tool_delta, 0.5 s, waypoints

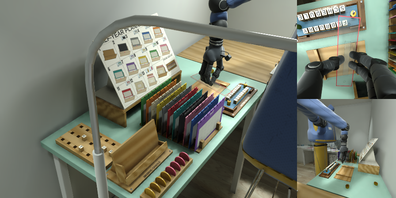R 295 760 1299, 0 100 -1, -78 -1 -62, 10, tips 0 -17 176, 15 16 177, -15 16 178. Base. Camera 856, 0 56 83, 100 0 0

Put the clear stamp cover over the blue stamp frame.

R510533489500501408490t500520491i500485494m500484493 B500500500
